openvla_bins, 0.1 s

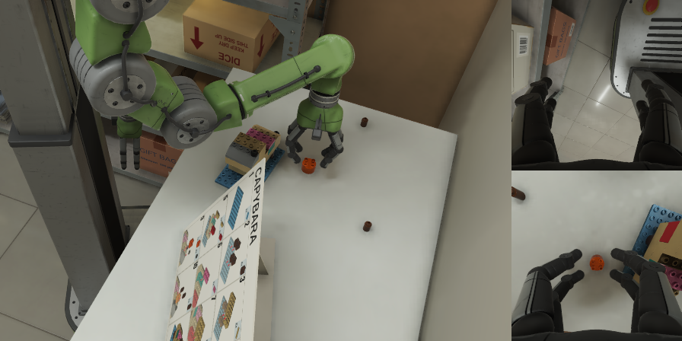R 122 -35 1232, -9 71 70, -98 -17 5, 42, tips 18 -29 147, 18 29 147, -18 29 146, -18 -29 146. L -367 -78 1668, -15 51 85, 7 86 -50, 126, tips 18 74 147, 18 -74 147, -18 -74 147, -18 74 147. Base. Camera 1815, 6 -61 -79

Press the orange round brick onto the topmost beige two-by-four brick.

127 133 134 128 128 128 85 128 128 128 128 128 128 128 128 128 128 128 128 128 128 128 128 128 128 255 128 128 128 128 128 128 128 128 128 128 128 128 128 128 128
